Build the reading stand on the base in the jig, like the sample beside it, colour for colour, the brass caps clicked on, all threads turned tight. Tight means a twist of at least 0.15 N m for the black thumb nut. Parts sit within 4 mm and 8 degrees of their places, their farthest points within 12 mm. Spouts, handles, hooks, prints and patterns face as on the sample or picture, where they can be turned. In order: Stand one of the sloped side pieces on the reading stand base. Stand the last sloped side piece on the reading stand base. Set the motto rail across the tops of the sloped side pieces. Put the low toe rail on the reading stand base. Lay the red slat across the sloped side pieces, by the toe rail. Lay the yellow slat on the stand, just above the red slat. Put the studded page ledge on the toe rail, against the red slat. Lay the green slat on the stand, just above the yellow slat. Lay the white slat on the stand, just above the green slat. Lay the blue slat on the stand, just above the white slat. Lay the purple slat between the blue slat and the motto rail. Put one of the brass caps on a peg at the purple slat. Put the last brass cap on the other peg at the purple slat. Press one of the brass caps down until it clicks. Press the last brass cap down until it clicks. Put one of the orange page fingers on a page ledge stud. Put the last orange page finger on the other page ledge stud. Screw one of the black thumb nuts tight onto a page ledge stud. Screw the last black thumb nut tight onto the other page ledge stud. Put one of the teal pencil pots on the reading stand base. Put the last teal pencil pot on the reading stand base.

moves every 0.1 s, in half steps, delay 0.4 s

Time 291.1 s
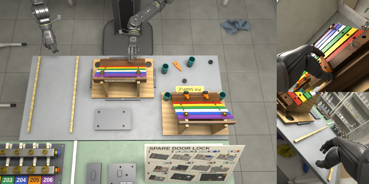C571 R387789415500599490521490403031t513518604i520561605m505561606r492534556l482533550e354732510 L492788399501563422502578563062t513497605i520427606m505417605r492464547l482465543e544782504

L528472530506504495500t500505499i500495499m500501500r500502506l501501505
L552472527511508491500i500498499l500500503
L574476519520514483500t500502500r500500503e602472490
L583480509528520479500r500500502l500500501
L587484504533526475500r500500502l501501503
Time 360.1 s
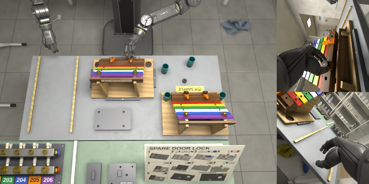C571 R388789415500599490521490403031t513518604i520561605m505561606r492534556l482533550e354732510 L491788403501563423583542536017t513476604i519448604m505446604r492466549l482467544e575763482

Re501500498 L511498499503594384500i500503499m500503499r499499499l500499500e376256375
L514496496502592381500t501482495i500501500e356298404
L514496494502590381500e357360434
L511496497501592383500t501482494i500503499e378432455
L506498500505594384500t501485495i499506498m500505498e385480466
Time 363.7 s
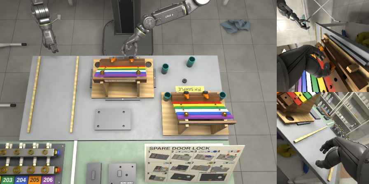C571 R387789415500599490522490403031t513518604i520561605m505561606r492534556l482533550e354731510 L491787404500565424599512511037t513486604i520436605m506436605r491466555l482466549e580749470

L520512502500400611500e281594668
L518514504500400611500e311552608
L514510502501402609500e359524541
L508502501497404608500e404508484
L504498501495410603500e423502457
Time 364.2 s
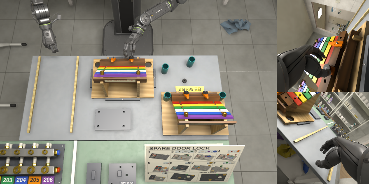C571 R387789415500599490521490403031t513518604i520561605m505561606r492534556l482533550e354731510 L491786404498564423549567555037t513486604i520436605m506436605r491466556l481467549e561777499

L502496501494426584500
L501496503497444564500
L501496503498464539500
hold
hold
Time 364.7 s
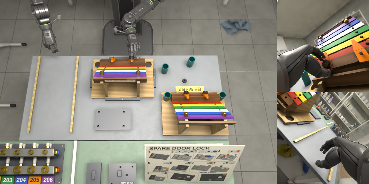C571 R387789415500599490521490403031t513518604i520561605m505561606r492534556l482533550e354731510 L493788403500564424451567556037t513486604i520436605m506436605r491466556l481467549e531783507

L501500503
hold
hold
hold
hold
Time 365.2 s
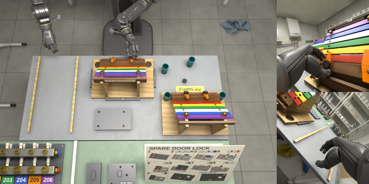C571 R387789415500599490522490403031t513518604i520561605m505561606r492534556l482533550e354731510 L493788403501564423433557547037t513486604i520436605m506436605r491466556l481467549e525783506

L502500501t500494500i500505500m500506500l501501501
L503500499t500489500i500510500m500511500
Lt500498500i500502500m500501500e508500488
L501498498t500491498i500504499m499504498r500500498l500500499
Lt500501500i500503500m500504500r500500499l500500499e511500485
L503496499500502500500t500502500m500504500l500499500
L502496501499510489500i500503501m500498501r500500501l500500501e530500486
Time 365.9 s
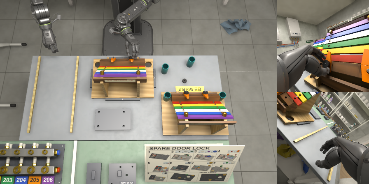C571 R387789415500599490521490403031t513518604i520561605m505561606r492534556l482533550e354731510 L493788403501564423433557547023t513479604i520442605m506443605r491466556l482467550e525783506

L500498500500524473500t500495499i500501500m500502499
L500500500500544448500t501486497i499504499m500506498r500500498l500500498e588496482
L502500501501564423500t502479494i499507497m499510496l501500498
L502498501501580404500l501500498e637480478
L503500503500590393500t501481493i499507497m500511495r500500498l501500498
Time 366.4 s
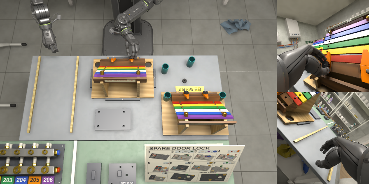C571 R387789415500599490522490403031t513518604i520561605m505561606r492534556l482533550e354731510 L493788403501564423435559548022t513480604i520446605m505444605r491466555l482467550e527783504

L501500503500596387500t500480493i499507498r500500498
L501498503501598385500m500511496r500500498l500500498e661418415
L501498503499598384500r500500498l500500498
L501498503499598384500r500500498e637358365
L503498503501598383500
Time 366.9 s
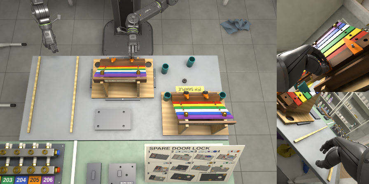C571 R387789415500599490522490403031t513518604i520561605m505561606r492534556l482533550e354731510 L492788403501564424512576564016t514475604i519448604m505446604r492466552l483467547e554779498

L506498502501598383500t499479492i499505498r500499498l500499498
L508500501503594385500
L508498501502590394500
L511498499502574413500
L511496499503556432500m500509496r500499499l500499499
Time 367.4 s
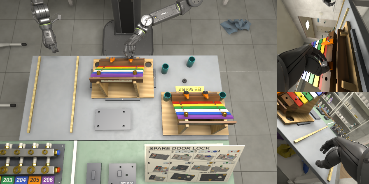C571 R388789415500599490522490403031t513518604i520561605m505561606r492534556l482533550e354731510 L491788403501563423591532528015t514476604i519449604m505447605r492466549l482467545e579754473

L509496499503534457500
hold
Lt496481493i499508498m500511495r500499499
hold
hold
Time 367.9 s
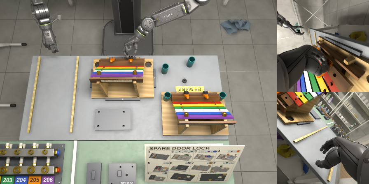C571 R387789415500599490521490403031t513518604i520561605m505561606r492534556l482533550e354731510 L492788403500563422596479484016t515475604i519447604m505446605r492465548l482465543e579727455

hold
hold
Lt496482494i499507498
L499498502t497491497i500503499m500505498
L499496504499498502500t500500499i500499500m500500501
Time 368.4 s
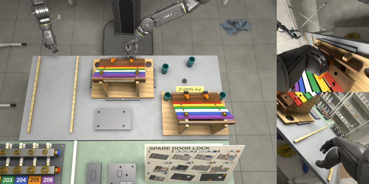C571 R387789415500599490522490403031t513518604i520561605m505561606r492534556l482533550e354731510 L493788403501564423594473479015t516475604i519447605m505446605r492464547l482465543e577720451

L499496504499492510500t500501500m500499500
L500496506499482523500t500501500i500499500m500498500
L500498506500464546500t499501500i500498500m500497499
L500498506500446565500t499502500i500496500m500496500e528628582
L501496504499432582500t497507500i500492500m500492500r500502502l500501501
L503496503498422592500t496508500i500493500r500502505l500502505
L508496502496418597500t496507500i500495500r500502505l500501503e472668634
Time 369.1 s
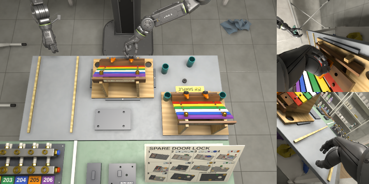C571 R387789415500599490521490403031t513518604i520561605m505561606r492534556l482533550e354731510 L492788403501564423598483487021t517478604i520445605m505444605r492464547l482465543e579726455

L510498501496414599500t498502500m501498500r500500503l500500502
L510498501496414599500t500499500r500500502l500500501
L508500501496414599500r500500502e392634629
L508502501498414600500l500500501e373614617
L508502501498414600500r500500502l501501503e359592600
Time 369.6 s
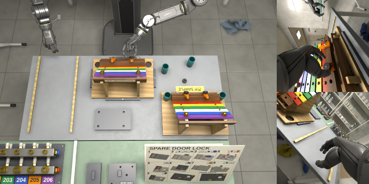C571 R387789415500599490521490403031t513518604i520561605m505561606r492534556l482533550e354731510 L491787403500565424585540534038t512487604i520437605m505436605r492466552l482466546e578757477

L506504500496416597500i500499500e354572582
L504502501496420591500
L504502501497434575500
L501502503499450556500
L501500503497470535500
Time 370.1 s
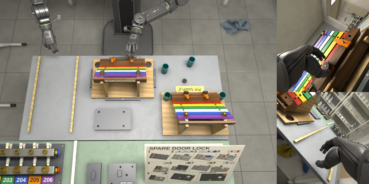C571 R387789415500599490521490403031t513518604i520561605m505561606r492534556l482533550e354731510 L492787403500565424523574563037t513486604i519436605m506435605r492466554l482467549e561776495

L501500503498484518500
hold
hold
hold
hold
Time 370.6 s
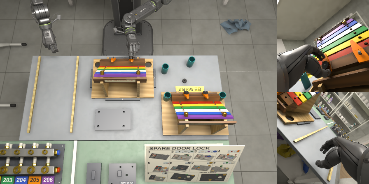C571 R387789415500599490521490403031t513518604i520561605m505561606r492534556l482533550e354731510 L492788403501564423468573560038t513486604i520436605m506435605r492466555l482468550e540783503

L502500501t500495500i500504500m500505500
L503500499t500489500i500510500m500511500
Li500511500m500511500
L504500501t500495499i500501500m500501499
Lt501489497i500502499m499502498r500500498l500499499
Lt502481494i499505498m499506497l501500498
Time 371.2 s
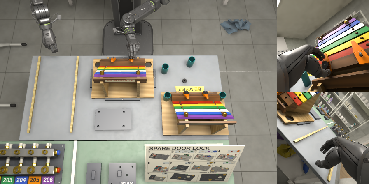C571 R387789415500599490521490403031t513518604i520561605m505561606r492534556l482533550e354731510 L492788403501564423465572560036t513485604i520436605m506437605r492466555l482468550e538783504

Lt502481493i499508498m499508497r500500497l501500498
Lt501481493i499509497m500511496l501500498
Li499509498m500512496r500500498l500500498
Lt500489497i499505499m500509498r500500498l500500498
L504498501501506492500r500500498l500500498
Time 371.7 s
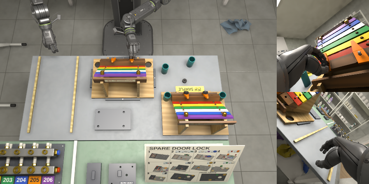C571 R387789415500599490521490403031t513518604i520561605m505561606r492534556l482533550e354731510 L492788403501564423465572560017t514474603i519445604m505444604r492466553l483467548e538783504

L504500501500516481500m500508497r500500498l500500498
L504500501501530465500t500487496i500504499m500507497r500500498
L504500501500540454500t499485495l500499499e574484479
L502498501500540454500t499483494i500506498m500508497r499499499l500499499
L502500501500534460500t498481493i499507498m500509497
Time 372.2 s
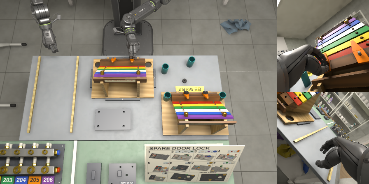C571 R387789415500599490521490403031t513518604i520561605m505561606r492534556l482533550e354731510 L492788403501564423466573560017t514475604i519446604m505445605r492466550l483467546e539783504

L502500501500522473500t498480492l500499499
Li499508498r500499499
Lt496480493
hold
hold
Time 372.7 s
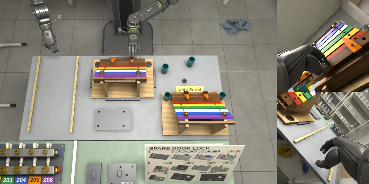C571 R388789415500599490522490403031t513518604i520561605m505561606r492534556l482533550e354731510 L493788403501564423502577564016t516474604i520446604m504446604r491466548l482466544e552780500

Lt494481492r500499499l500499500
L502498501499500502500t495485495i499506498m501506497
L501498503499492510500t498495498i500502499m500502499r499500500l500501500
L501498503500484521500t500501500i500499500m500499500r500501501l500501500
L501498504499476529500t500501500i500499500m500499500
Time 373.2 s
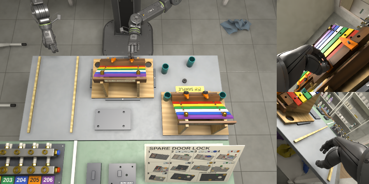C571 R387789415500599490521490403031t513518604i520561605m505561606r492534556l482533550e354731510 L493788403501564423508577564016t516474604i520446605m504446604r492465547l482465543e553780500

L501496504499474531500t500501500i500498500m500498500
L502494507499480523500t500501500i500497500m500497500
L502488513t499506500i500494500m500494500r500500501l501500501
L509478524t498509500i500493501m500493501r500501503l501502502
L522468530503498503500t497508500l501501504e522498517
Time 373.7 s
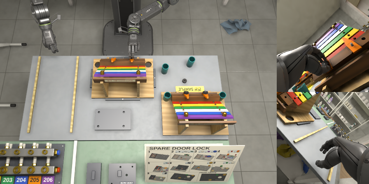C571 R387789415500599490521490403031t513518604i520561605m505561606r492534556l482533550e354731510 L493788403501564423494577564020t517477604i520444605m504445605r492465548l481466543e549781501

L554462528510498501500t497504500m501497500r500500505l500501503e547492517
L586460519520498502500i500499500r500500504l500500502e570484510
L620464500530496503500m501499500r500500503l500500501e589474497
L637472485539496504500r500500502l500500501e601462479
L644482468545496504500l500500501
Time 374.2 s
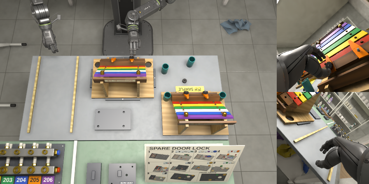C571 R387789415500599490521490403031t513518604i520561605m505561606r492534556l482533550e354731510 L495784407501565424484575564037t514486604i520436606m504437605r492466551l482467546e548782505

L645492458547496502500r500500501l500500501
L645504447549496503500l500500501
L641512440549496503500l500500501
L637522432549494505500l501500501e569434434
L632530427549494505500l501500501e554436429
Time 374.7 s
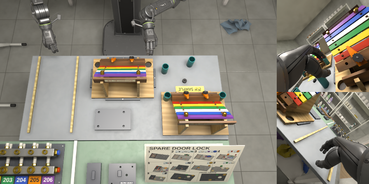C571 R387789415500599490522490403031t513518604i520561605m505561606r492534556l482533550e354731510 L521780404501582443480556580038t513486604i520436606m505436605r492466555l482467548e567774502

L630538421549492503500
L625544418549494503500l500500501
L612550418545494504500
L598554422539494502500
L577554436529496503500
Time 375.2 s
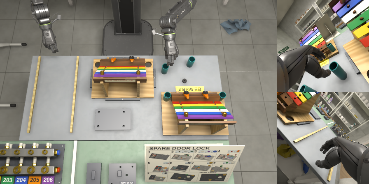C571 R387789415500599490521490403031t513518604i520561605m505561606r492534556l482533550e354731510 L545785392501595470477530593038t513486604i520436606m505436605r492466555l482467549e578765492

L557550451519498500500
L534540471
L517530486
hold
hold
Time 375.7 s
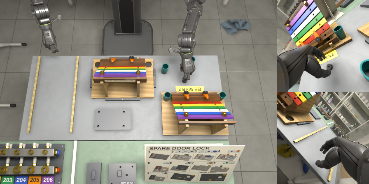C571 R387789415500599490521490403031t513518604i520561605m505561606r492534556l482533550e354731510 L566796377499600498473502596038t513486604i520436606m505436605r492466555l482467550e577756474

L500504500
hold
hold
hold
hold
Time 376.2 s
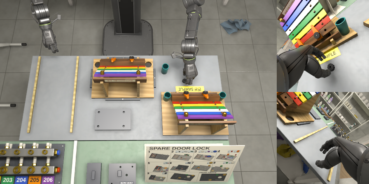C571 R387789415500599490522490403031t513518604i520561605m505561606r492534556l482533550e354731510 L568800375500600500473500596038t513486604i520436606m505436605r492466555l482467550e576756472

hold
hold
L499498502
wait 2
L499504502
L501510503499498502500
L501522503
L501530503
L499536504
L499536504
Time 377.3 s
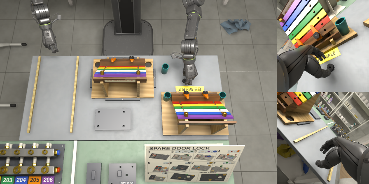C571 R387789415500599490521490403031t513518604i520561605m505561606r492534556l482533550e354731510 L568800375500600500473500596038t513486604i520436606m505436605r492466555l482467550e575756472

L501528503
L501520503
hold
hold
hold
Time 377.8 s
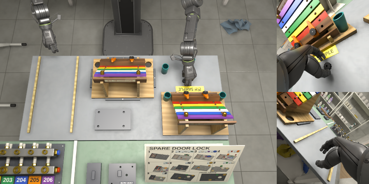C571 R387789415500599490521490403031t513518604i520561605m505561606r492534556l482533550e354731510 L568806375499600500473500596038t513486604i520436606m505436605r492466555l482467550e574757472

hold
Lt500497500i500503500m500503500
Lt500492500i500509500m500508500
Lt500488500i500512500m500512500
Lt500490500i500506500m500505500
Lt500497500i500504500m500505500
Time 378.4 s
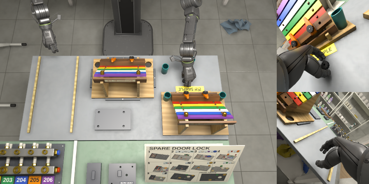C571 R387789415500599490521490403031t513518604i520561605m505561606r492534556l482533550e354731510 L568809375499600500473500596038t513486604i520436606m505436605r492466555l482467550e573758473

Li500503499m500503499
Lt500493497i499506498m500506497r500500498l500500498
Lt501485495i499507497m499507496
Lt501484495i499506498r500500497l501500498
Lt501489497i499504499m500505499l501499498
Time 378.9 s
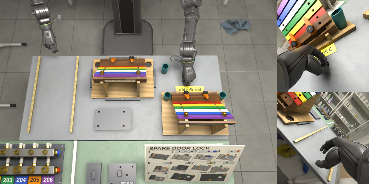C571 R387789415500599490522490403031t513518604i520561605m505561606r492534556l482533550e354731510 L568808375499600500473500596019t513477605i520446606m505444606r492466555l482467550e573758473

Lr500500498
Lt500490498r500500498l500500498
Lm500506498r500500498l500500498
hold
Lr500500498l500500498
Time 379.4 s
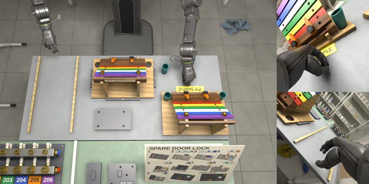C571 R387789415500599490521490403031t513518604i520561605m505561606r492534556l482533550e354731510 L568809375499600500473500596017t513476604i520448605m505446605r492466552l483467548e573758473

hold
hold
Lr500499499l500499499
L501496503
L501494503
L501488503r499499499l500499499
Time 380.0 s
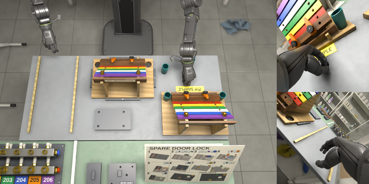C571 R387789415500599490521490403031t513518604i520561605m505561606r492534556l482533550e354731510 L568809375499600500473500596017t513476604i520448605m505446605r492466548l482466544e573758473

L499478502
L490458505498500499500
L478438510496504499500
L454420519490510499500
L428410530482518498500t500489497m500507497r500499499
L404410539473524498500t500488496i500506498
L387416546470530497500t500486495m499508496
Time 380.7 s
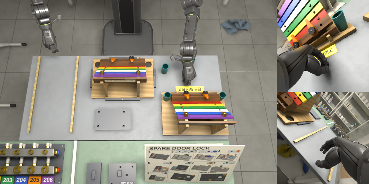C571 R387789415500599490521490403031t513518604i520561605m505561606r492534556l482533550e354731510 L567804375500600499473501596017t513476604i520448605m505446605r491465547l482465543e575757473

L375424549466532495500t501485495i499507498e509514537
L370434551464534495500m499509497
L364444553464534493500
L361452555463534490500
L357460555464532489500
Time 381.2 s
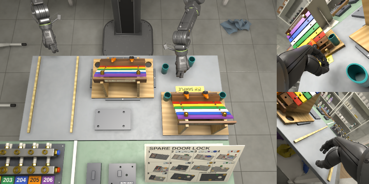C571 R387789415500599490522490403031t513518604i520561605m505561606r492534556l482533550e354731510 L551788381501599485486515598016t513476604i520449605m505446605r491464547l482465542e578759480

L357468555464532489500
L355478555464532487500
L355484555463530484500e442542511
L353492552464530482500
L353500552464528482500t500488497i499504499m500508497
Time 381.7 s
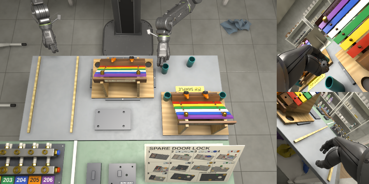C571 R387789415500599490521490403031t513518604i520561605m505561606r492534556l482533550e354731510 L528778389502593463507537593016t513476604i520449605m505446605r491464547l482465542e575763484

L356512551464528480500t499490497m501507497
L358520550464526480500t499491498i499504499
L364528545468524482500t500489497m500507497e422532515
L377534539474520483500t500489497e423526511
L400536525481514488500t500489497i500503499m500506498e433518506
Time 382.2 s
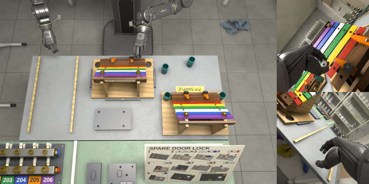C571 R387789415500599490521490403031t513518604i520561605m505561606r492534556l482533550e354731510 L496775399502580440531557576016t513476604i520448605m505446605r491464547l482465542e560774487

L425536512t500488497i500504499e444512503
L455530503t501486496m500507497
L478520497t500490497i499503499m499506497
L493512496m499507497
hold
